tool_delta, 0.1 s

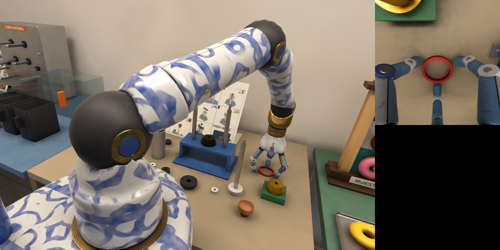R 322 497 679, 0 100 0, -58 0 82, 66, tips 0 -41 147, 35 21 147, -36 21 146. Base. Camera 511, 2 44 90, 100 -5 0

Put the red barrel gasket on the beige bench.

R501501484500500500504t500500500i501500500m497501501 B500500500
